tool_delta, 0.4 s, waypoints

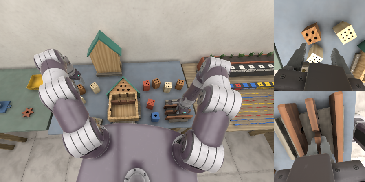R 305 879 321, 0 100 0, 5 0 -100, 12. L -432 775 502, 0 100 0, 99 0 -12, 65. Base. Camera 1752, 0 87 49, 100 0 0

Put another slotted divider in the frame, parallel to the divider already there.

R500500465500501500489 L499499500500501502500 B500500500
